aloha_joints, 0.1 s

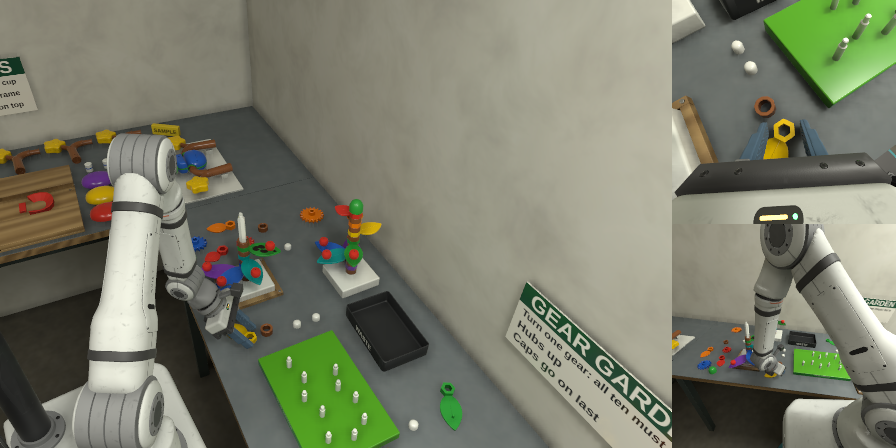R joints -55 41 132 -80 37 -12, 383 234 21, 48 -33 -81, -57 -82 0, 46. Torso joints 516. Base. Camera 65 -543 1037, 46 63 -62, 83 -56 4
[-0.962, 0.715, 2.297, -1.400, 0.639, -0.218, 0.42, 0.516, 0.000, 0.000, 0.000]

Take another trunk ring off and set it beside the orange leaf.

[-0.962, 0.689, 2.304, -1.377, 0.643, -0.247, 0.42, 0.516, 0.000, 0.000, 0.000]
